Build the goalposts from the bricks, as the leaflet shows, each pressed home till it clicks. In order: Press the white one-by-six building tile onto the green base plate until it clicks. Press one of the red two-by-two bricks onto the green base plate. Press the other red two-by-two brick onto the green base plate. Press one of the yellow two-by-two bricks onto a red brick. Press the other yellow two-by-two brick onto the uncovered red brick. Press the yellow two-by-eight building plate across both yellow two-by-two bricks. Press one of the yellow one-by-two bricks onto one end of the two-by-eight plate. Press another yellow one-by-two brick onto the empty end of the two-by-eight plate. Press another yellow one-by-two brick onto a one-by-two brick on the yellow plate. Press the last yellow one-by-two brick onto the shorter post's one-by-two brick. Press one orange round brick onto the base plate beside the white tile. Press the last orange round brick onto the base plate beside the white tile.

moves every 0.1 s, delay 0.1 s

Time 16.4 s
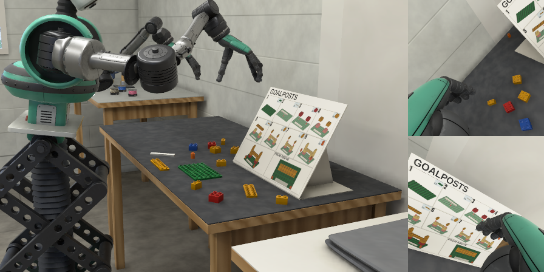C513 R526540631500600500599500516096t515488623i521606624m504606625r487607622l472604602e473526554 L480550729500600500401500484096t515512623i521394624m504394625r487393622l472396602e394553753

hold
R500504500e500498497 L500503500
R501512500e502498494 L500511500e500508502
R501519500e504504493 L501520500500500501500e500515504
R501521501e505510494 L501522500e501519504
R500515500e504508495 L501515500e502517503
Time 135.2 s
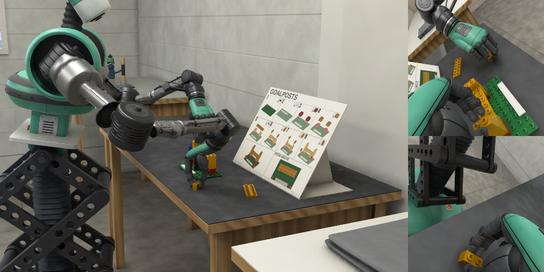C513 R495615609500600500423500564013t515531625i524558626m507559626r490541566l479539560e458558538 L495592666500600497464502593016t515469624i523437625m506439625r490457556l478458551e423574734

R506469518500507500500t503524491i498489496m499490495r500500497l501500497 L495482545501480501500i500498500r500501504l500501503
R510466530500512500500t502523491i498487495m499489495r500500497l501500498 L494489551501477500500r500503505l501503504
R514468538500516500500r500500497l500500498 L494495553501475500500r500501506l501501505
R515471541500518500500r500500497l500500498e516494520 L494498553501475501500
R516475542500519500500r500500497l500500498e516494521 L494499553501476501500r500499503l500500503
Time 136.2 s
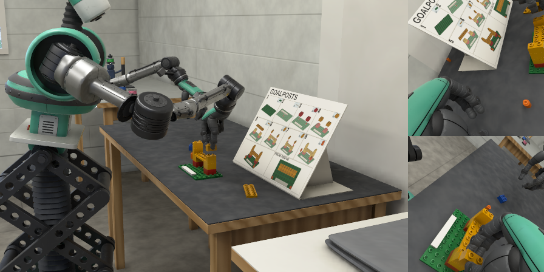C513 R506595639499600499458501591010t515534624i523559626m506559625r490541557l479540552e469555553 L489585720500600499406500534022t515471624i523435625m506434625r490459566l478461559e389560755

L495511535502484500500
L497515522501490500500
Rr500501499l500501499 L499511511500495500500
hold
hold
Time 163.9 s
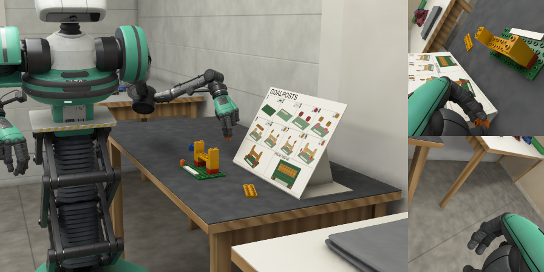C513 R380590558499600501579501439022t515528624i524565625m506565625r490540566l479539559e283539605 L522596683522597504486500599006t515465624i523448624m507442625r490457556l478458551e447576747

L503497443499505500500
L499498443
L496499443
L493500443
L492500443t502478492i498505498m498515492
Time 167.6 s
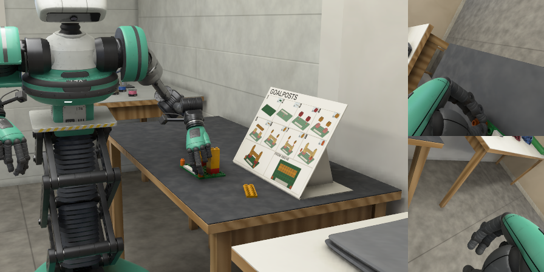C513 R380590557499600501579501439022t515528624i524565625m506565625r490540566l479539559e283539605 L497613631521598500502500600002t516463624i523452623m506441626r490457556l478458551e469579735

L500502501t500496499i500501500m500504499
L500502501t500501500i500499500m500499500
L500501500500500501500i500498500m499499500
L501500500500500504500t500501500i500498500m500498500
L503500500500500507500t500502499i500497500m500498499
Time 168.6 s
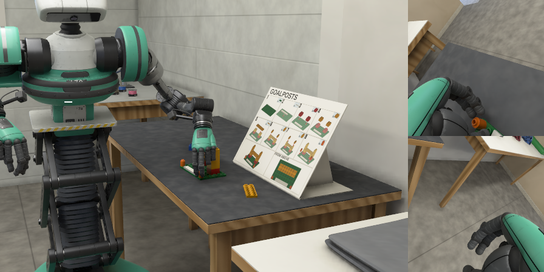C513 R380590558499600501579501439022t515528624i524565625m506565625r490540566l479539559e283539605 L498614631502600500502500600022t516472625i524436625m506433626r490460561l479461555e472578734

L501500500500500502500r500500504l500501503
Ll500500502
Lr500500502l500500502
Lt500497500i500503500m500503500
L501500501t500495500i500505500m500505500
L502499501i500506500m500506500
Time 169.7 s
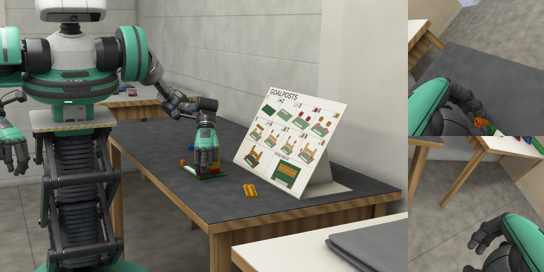C513 R380590557499600501579501439022t515528624i524565625m506565625r490540566l479539559e283539605 L499614631500600500502500600009t515467625i524443626m506441626r490460566l479461559e473578733

L500497500t501488496i498505497m500507497r500500497l501500497
L500495500t501489497i499505498m500506498
L500495500r500500497l501499497
Li499504499r500500497
Ll500500498
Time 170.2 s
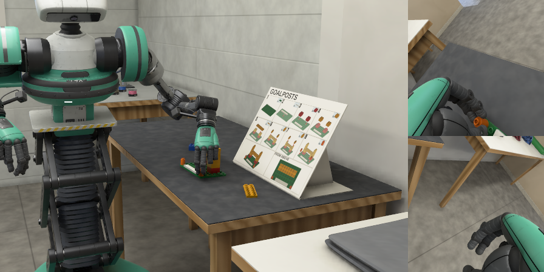C513 R380590557499600501579501439022t515528624i524565625m506565625r490540566l479539559e283539605 L499612631500600500502500600008t515466624i524444625m507442625r490460562l479460556e473578733

Lm499506498r500500497l500500498
Lt501489496i499505498l500500498
Lr500499497l500499498
Lm500507497l500499498
hold
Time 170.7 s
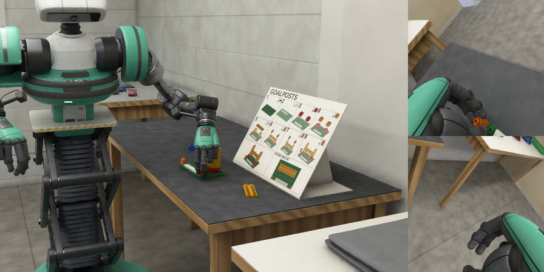C513 R380590557499600501579501439022t515528624i524565625m506565625r490540566l479539559e283539605 L499612631500600500502500600007t515465624i524444625m506442626r490460558l479460553e473578733

Lr499499499l500499499
L500501500
L500503500
L500503500t501488496r500499499
L499502500
L499502501t501487496r500499499
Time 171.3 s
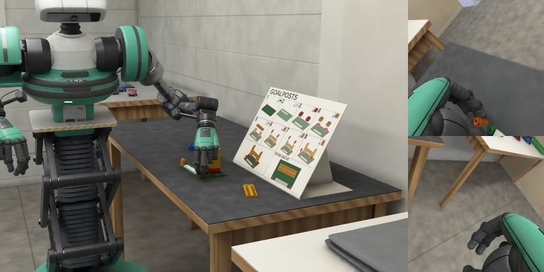C513 R380590557499600501579501439022t515528624i524565625m506565625r490540566l479539559e283539605 L499613631500600500502500600007t515466624i524444625m506442626r490458556l478458551e473578733

Li498505498
hold
Li499506498
Li499506498
Lt502486496m499508497
Lt501492498i499503499m500504498
Lt500499500i500501500m500501500
Lt500501500i500499500m500499500
Lt500502500i500498500m500498500
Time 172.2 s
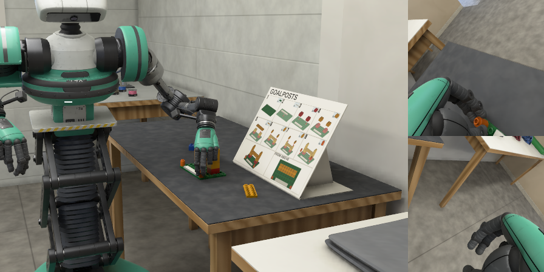C513 R380590557499600501579501439022t515528624i524565625m506565625r490540566l479539559e283539605 L498614632500600500502500600010t515467624i524443626m506441626r490457556l478458551e473578733

Lt500502500i500498500
Lt500502500i500497500m500497500
Lt500505500i500493500m500494500r500502502l500501501
Lt500503500r500502506l500500503
Lt500502500r500500505l500501503
Li500498500r500500503l501502506
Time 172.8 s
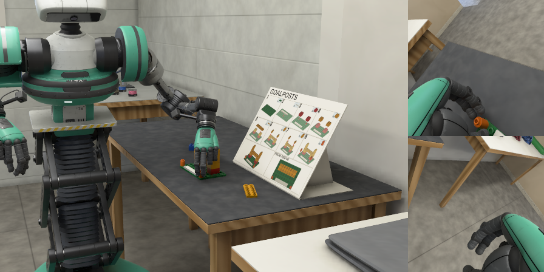C513 R380590557499600501579501439022t515528624i524565625m506565625r490540566l479539559e283539605 L498614632500600500502500600022t515471624i524435625m506434626r490459561l478459554e473578733

Lt500501500r500500502
L500499500m500500499r500500502l500500503
L500495500r500500502l500500502
L500488499r500500502
L499479499r500500502
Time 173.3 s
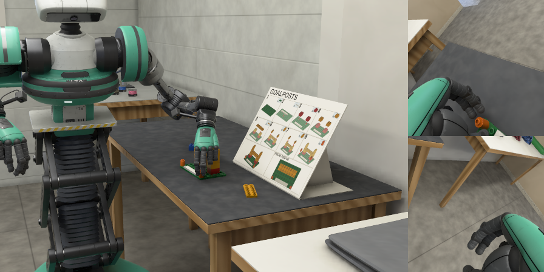C513 R380590557499600501579501439022t515528624i524565625m506565625r490540566l479539559e283539605 L498613632500600500502500600023t515472624i524434625m506434625r490459564l478461559e473578733

L498469499
L495463495r500501501
L490461484r500501501
L486462475
L484462472
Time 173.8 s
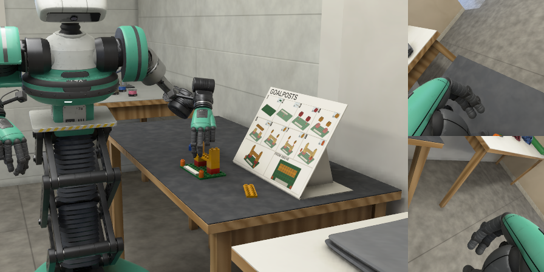C513 R380590558499600501579501439022t515528624i524565625m506565625r490540566l479539559e283539605 L495595627500600500502500600023t515472624i524434625m506434625r490460566l478461559e480576730

L485463473
L486464475
L487469478
L490475483
L493483489
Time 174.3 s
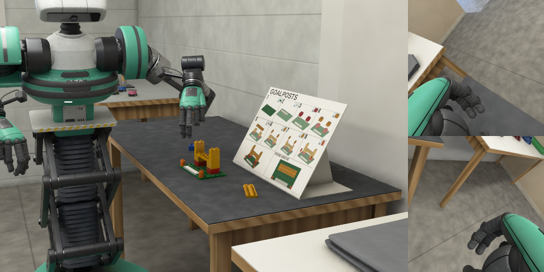C513 R380590557499600501579501439022t515528624i524565625m506565625r490540566l479539559e283539605 L488577614500600501502499600023t515472624i524434625m506434625r490460566l478461559e496569713

L497492495
L499498499
hold
hold
L504508506t500495500i500505500m500504500
L508518514
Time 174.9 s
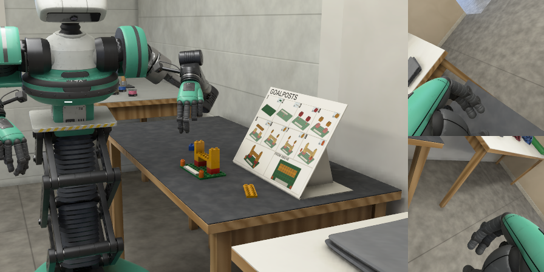C513 R380590557499600501579501439022t515528624i524565625m506565625r490540566l479539559e283539605 L487574612500600500502500600023t515472624i524434625m506434625r490460566l478461559e499567710

L512528521t500495500i500506500m500504500
L516533526t500496500i500506500m500504500
L517536529t500496500i500506500m500504500
L517537529t500496500i500506500m500504500
L515538524t500496500i499506500m500504500
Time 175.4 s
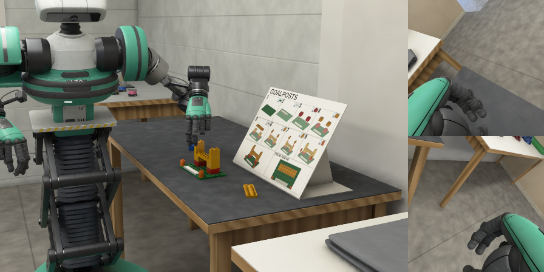C513 R380590558499600501579501439022t515528624i524565625m506565625r490540566l479539559e283539605 L494590625499600500502500600007t515465624i524444626m506441625r490460566l478461559e484575727

L512537518t500496500m500504500
L507531511t500496500m500505500
L503524505t500495500m500505500
L500514501t500499500i500502500m500501500
Lt500494498i500504499m500502499r500500499l501500499
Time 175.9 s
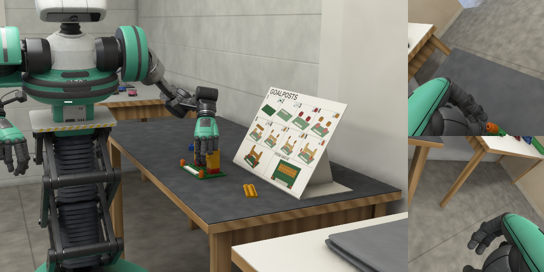C513 R380590557499600501579501439022t515528624i524565625m506565625r490540566l479539559e283539605 L498607631500600500502500600000t515459625i523448626m506448625r490460566l478461559e476577733

Lt501488495i499507497m500505497r500500497l501500497
L500499500t502482493i498508496m499507496
Lt501492497i498504498m500503499r500500497l501499497
Lt500498499i499501499m500500501r500500497l501499498
L500501500m501500500r500500497l500500498
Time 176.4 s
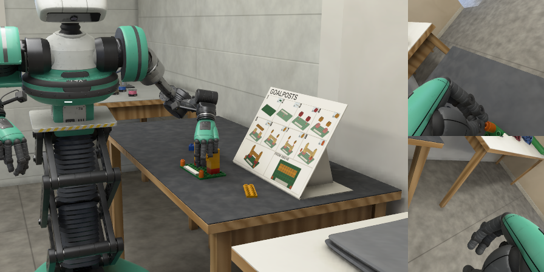C513 R380590557499600501579501439022t515528624i524565625m506565625r490540566l479539559e283539605 L498607631500600500502500600000t515456623i524450625m506449625r490460562l479460556e476577733

L500503501m500501499r500499498l500499498
L500504501l500500499
L500504501
L500504500l500500501
L500505500r500499501
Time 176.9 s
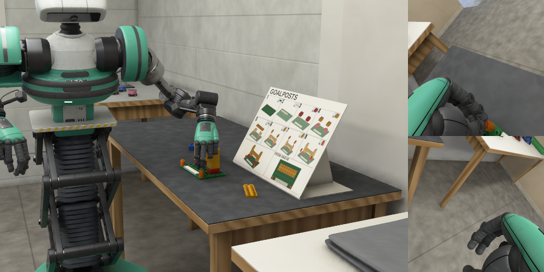C513 R380590558499600501579501439022t515528624i524565625m506565625r490540566l479539559e283539605 L498609631500600500502500600000t515457624i524449625m506448625r490459560l479460554e475577733

L500505500
L500505500
L500505500t501494499i499504499m500502500
L500506501500500500500t502488496i498507498m499504499r500500499
L501508501t502484494i498508497m499505498r500499498l500500498
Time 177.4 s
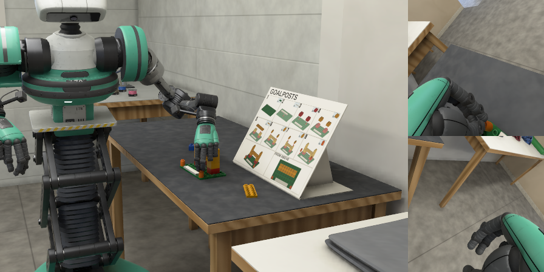C513 R380590558499600501579501439022t515528624i524565625m506565625r490540566l479539559e283539605 L498610631500600500502500600000t515458624i524450625m506450624r490458561l479460555e474577734

L501510501r500500497
L501512501i497508497r499499497l500499498e495504499
L501513500i497509497l500499498
L501515500
L501501499
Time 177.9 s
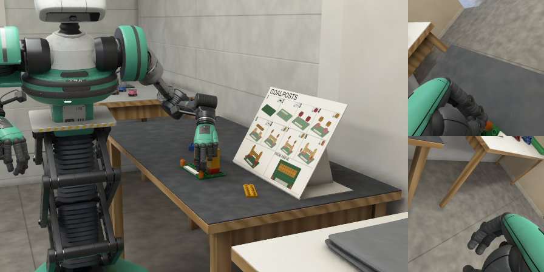C513 R380590558499600501579501439022t515528624i524565625m506565625r490540566l479539559e283539605 L498611631501600499502501600000t515456623i524451625m505450623r490457557l478459552e473578733

hold
Li497507497r500499499
L500501501i497509496
hold
Li498506497
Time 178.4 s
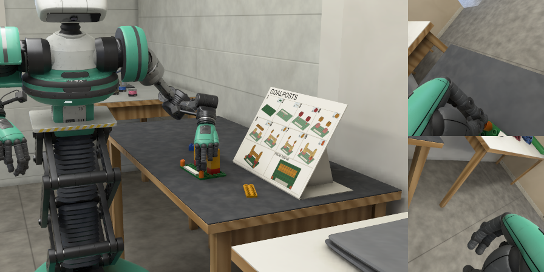C513 R380590558499600501579501439022t515528624i524565625m506565625r490540566l479539559e283539605 L498611631500600500502500600000t514456623i523453624m505449624r490457556l478458551e474578733

L500497501t503487495i498504498
L500487501
L500484501t502490496i499502498m500504498
L500490500t503487495i499503498
Lt503486495i498504498m500505498
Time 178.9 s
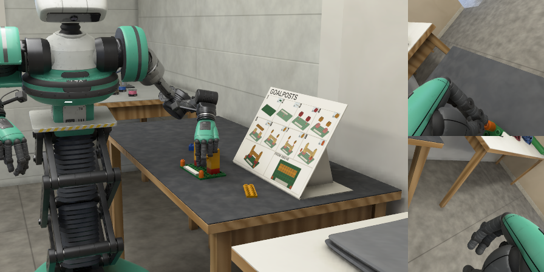C513 R380590557499600501579501439022t515528624i524565625m506565625r490540566l479539559e283539605 L498606632500600500502500600000t514457624i523453624m505450624r490457556l478458551e475577733

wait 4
Lt502491497i500501499m500502499r500500499l500499499
Lt501499499i502498500m500499500
Li502498501m500498501r500501502l501501501
Lr500501503l501502503
L500499500i501496501r500501502l500501501
L499491498t500502500i501496501m500497500r500500502l500500502
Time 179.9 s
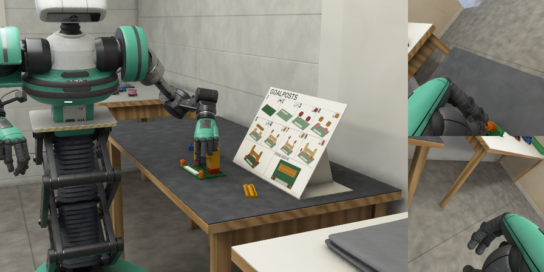C513 R380590557499600501579501439022t515528624i524565625m506565625r490540566l479539559e283539605 L498606631500600500502500600000t514457623i525451625m506448625r490458558l478459552e475577733

L497480495t500511501i501489501m500489501r500500503l500500502
L493471489t500518501i501481501m500488501r500500504l501502505
L489466482t500516500i500487499m500486500r500500504l500501504
L486464477i499489499r500500502l500500503
L484462474r500500502l501500502
